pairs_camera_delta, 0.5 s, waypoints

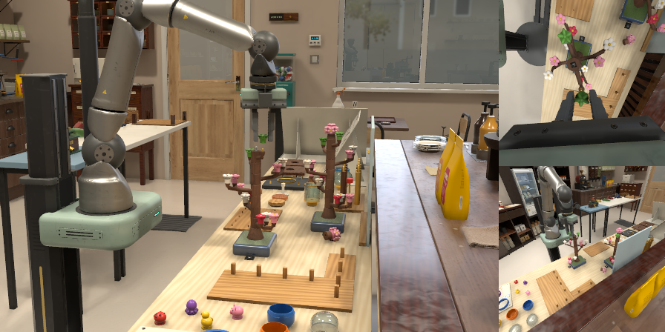R 35 -75 1448, 0 98 20, 99 -2 10, 26. Camera 526, 0 -98 -19

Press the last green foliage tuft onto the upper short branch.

position x=+0 y=+28 z=+6 grip=-26
